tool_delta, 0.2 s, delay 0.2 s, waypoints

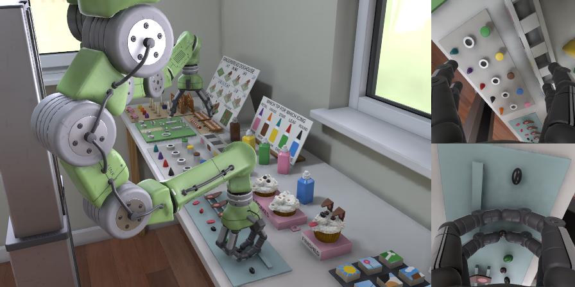R 53 638 846, 4 100 -5, -86 1 -51, 0, tips 18 -8 130, 18 5 130, -18 10 130, -18 -13 130. L -99 472 1494, 0 100 0, 99 0 -16, 126, tips 18 74 147, 18 -74 147, -18 -74 147, -18 74 147. Base. Camera 639, -1 37 93, 100 2 0

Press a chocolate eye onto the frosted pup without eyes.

R491481450501500477500t500501499i500498498m500497499r500503499 L500500500500500501500 B501501500
